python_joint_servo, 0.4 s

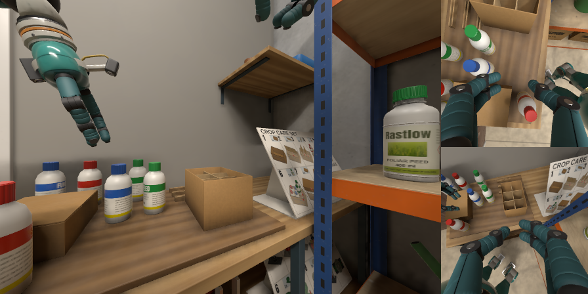R joints 125 44 -39 119 90 -100 154, 385 42 373, 47 42 -78, 66 -75 0, 15, tips 0 -16 145, 12 16 147, -12 16 147. L joints 107 130 -67 135 -60 73 -92, 342 349 218, 28 -21 -94, -57 -82 1, 45, tips 0 32 146, 12 -31 147, -12 -31 147. Torso joints 414. Base. Head 23 0. Camera 184 35 197, 92 39 0, 39 -92 0
right.servo_j([2.177, 0.771, -0.687, 2.083, 1.566, -1.743, 2.690])
right.gripper.move(0.015)
right.move_thumb(0.000, -0.016, 0.145)
right.move_index(0.012, 0.016, 0.147)
right.move_middle(-0.012, 0.016, 0.147)
left.servo_j([1.862, 2.273, -1.161, 2.358, -1.043, 1.278, -1.614])
left.gripper.move(0.045)
left.move_thumb(0.000, 0.032, 0.146)
left.move_index(0.012, -0.031, 0.147)
left.move_middle(-0.012, -0.031, 0.147)
torso.move(0.414)
base.move(0.000, 0.000, 0.000)
head.move(0.397, 0.001)

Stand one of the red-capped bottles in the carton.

right.servo_j([2.169, 0.773, -0.691, 2.075, 1.559, -1.738, 2.678])
right.move_index(0.012, 0.015, 0.147)
right.move_middle(-0.012, 0.015, 0.147)
left.servo_j([1.856, 2.259, -1.164, 2.347, -1.050, 1.276, -1.613])
left.gripper.move(0.046)
left.move_middle(-0.012, -0.030, 0.147)
base.move(-0.080, -0.006, 0.048)
